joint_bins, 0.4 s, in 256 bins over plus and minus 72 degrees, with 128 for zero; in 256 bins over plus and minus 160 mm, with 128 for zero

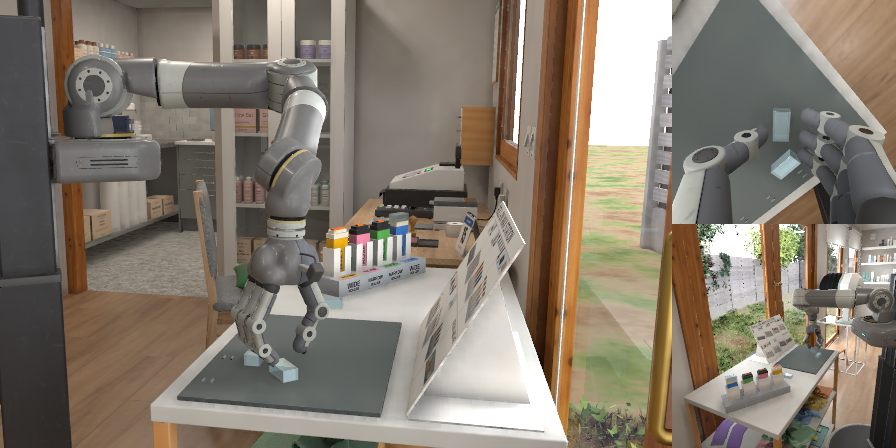R joints 17 87 -69 101 66 81 34, 274 -489 65, -4 0 -100, -99 -12 4, 42, tips 0 -33 175, 30 31 178, 0 31 178, -30 31 178. Torso joints 891. Base. Camera -69 -1455 438, 41 90 -17, 91 -41 1

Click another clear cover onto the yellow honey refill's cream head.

128 132 130 127 133 126 129 69 128 128 128 128 128 128 128 128 128 128 128 128 128 128 128 128
